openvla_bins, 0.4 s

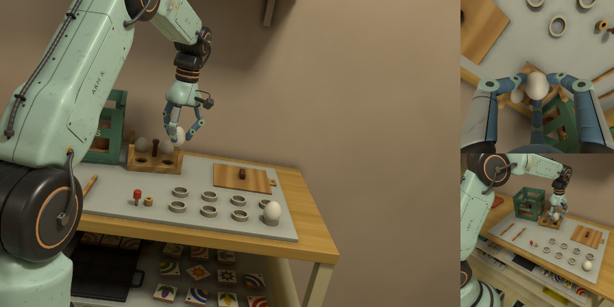R -141 -50 1074, -20 92 34, -93 -6 -36, 37, tips 0 -27 146, 22 13 145, -23 13 146. Base. Camera 488, 18 -92 -35

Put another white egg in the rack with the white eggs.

69 119 146 133 109 122 40 128 128 128 128 128 128 128 128 128 128 128 128
